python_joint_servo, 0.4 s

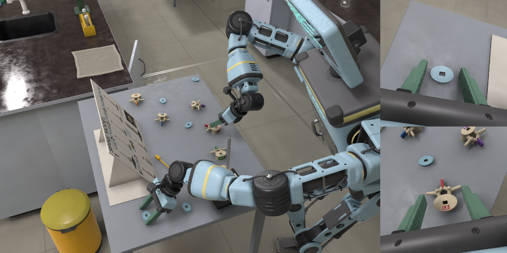R joints 135 28 -130 132 56 -90 -35, 451 -216 64, 54 -41 -74, -60 -80 1, 61. L joints 110 17 -107 61 -130 57 82, 749 186 16, 64 20 -74, 31 -95 1, 54. Torso joints 422. Base. Camera 633 898 1057, -5 -74 -67, -100 8 -2
right.servo_j([2.351, 0.481, -2.262, 2.296, 0.975, -1.570, -0.614])
right.gripper.move(0.061)
left.servo_j([1.912, 0.300, -1.871, 1.058, -2.272, 0.990, 1.435])
left.gripper.move(0.054)
torso.move(0.422)
base.move(0.000, 0.000, 0.000)

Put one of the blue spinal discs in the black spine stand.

right.servo_j([2.352, 0.480, -2.261, 2.295, 0.976, -1.570, -0.615])
left.servo_j([1.911, 0.302, -1.870, 1.055, -2.264, 0.986, 1.426])
left.gripper.move(0.014)
